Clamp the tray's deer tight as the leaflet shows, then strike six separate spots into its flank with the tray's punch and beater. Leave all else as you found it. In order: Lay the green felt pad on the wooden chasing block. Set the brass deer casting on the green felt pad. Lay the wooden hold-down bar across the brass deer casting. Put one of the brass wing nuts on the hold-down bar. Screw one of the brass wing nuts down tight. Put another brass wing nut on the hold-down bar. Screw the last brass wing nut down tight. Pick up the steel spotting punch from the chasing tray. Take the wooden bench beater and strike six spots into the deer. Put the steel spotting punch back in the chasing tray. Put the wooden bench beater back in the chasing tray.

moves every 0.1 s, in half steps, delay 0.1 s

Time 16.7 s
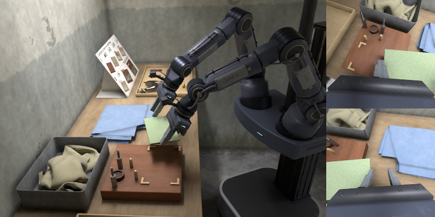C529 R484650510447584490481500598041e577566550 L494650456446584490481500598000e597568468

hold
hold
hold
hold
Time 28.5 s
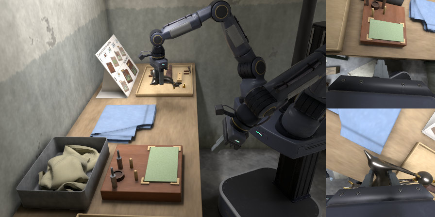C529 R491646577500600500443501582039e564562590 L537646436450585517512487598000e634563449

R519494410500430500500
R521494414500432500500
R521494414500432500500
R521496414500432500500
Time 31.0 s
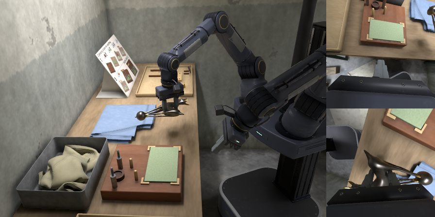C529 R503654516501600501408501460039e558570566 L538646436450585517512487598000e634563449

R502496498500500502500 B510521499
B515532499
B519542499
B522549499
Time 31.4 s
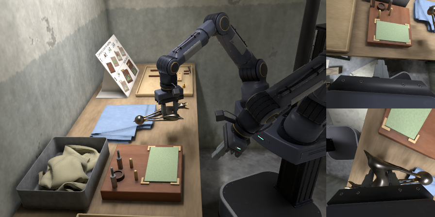C529 R502654502500600500408500460039e556570552 L536646422451585517512487598000e633563434

B524555498
R502494500 B526557498
B527558498
B527558498
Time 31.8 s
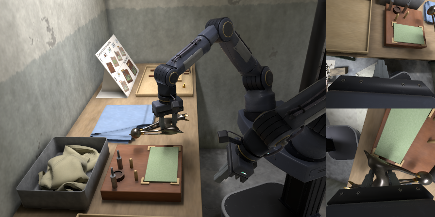C529 R500654476500600500408500460039e554570526 L533645396451585518513487598000e630563408

B524553498
B522548498
B518541499
B514531499
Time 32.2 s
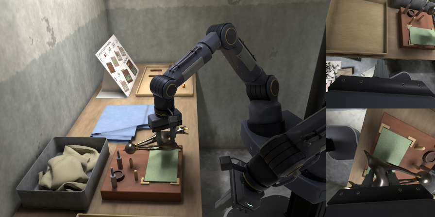C529 R497654454500600501408500461039e553570504 L531646373451585518514487598000e628563385

B509519499
hold
hold
hold
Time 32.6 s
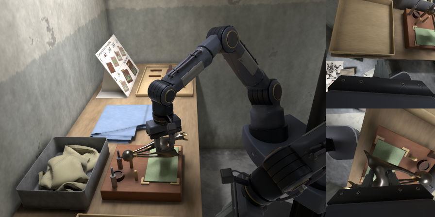C529 R497654449500600500408500461039e552570499 L530645369451585518514487598000e627563380

hold
hold
hold
hold
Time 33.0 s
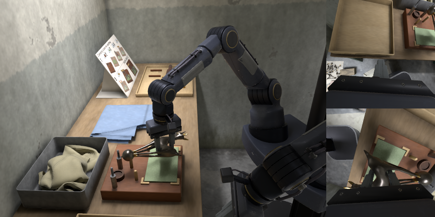C529 R497654449500600500408500461039e552570499 L530646369451585518514487598000e627563380

R496464499
R488438496
R469446487500498502500
R454478483
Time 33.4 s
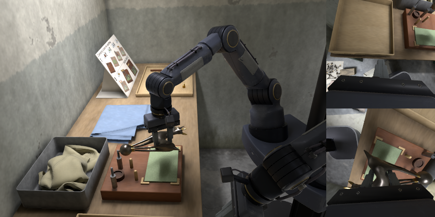C529 R494645447500600500408500461039e552571498 L530646369451585518514487598000e627563380

R454516483500498500500
R467544487
R485556494
R496550499
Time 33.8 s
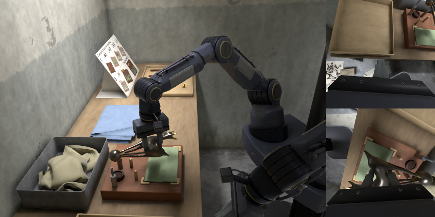C529 R486654444500600500408500460039e545579493 L530646369451585518514487598000e627563380

R502528502
hold
R502496502
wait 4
R506508503497498506500
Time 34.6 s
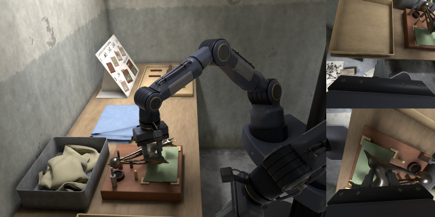C529 R486658444500600500408500460039e545580493 L530646369451585518514487598000e627563380

R508520503495494509500
R506526503492494511500
R502526502495496509500
R501522504
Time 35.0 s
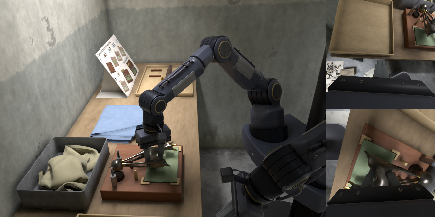C529 R487663444494600496410493457039e546577495 L530646369451585518514487598000e627563380

R502516502500498502500
R500510502
R502506502
hold
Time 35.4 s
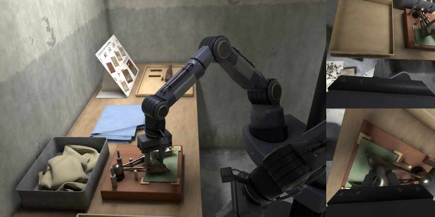C529 R487667444493600495411491456039e545578495 L530646369451585518514487598000e627563380

R502502502
hold
hold
hold
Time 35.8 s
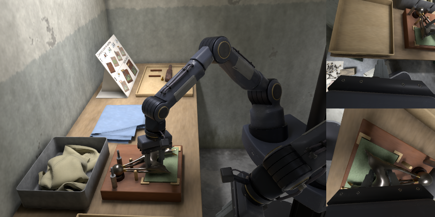C529 R487668444493600496411491456039e545578495 L530646369451585518514487598000e627563380

R502496502500500500500
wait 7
R502498502500500500511
hold
hold
hold
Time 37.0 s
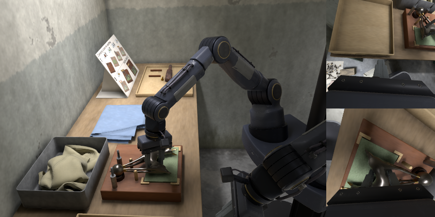C529 R487668444493600496411491455039e545578495 L530646369451585518514487598000e627563380

hold
hold
R502492502 L500494502
R502466502498502500500 L497474508
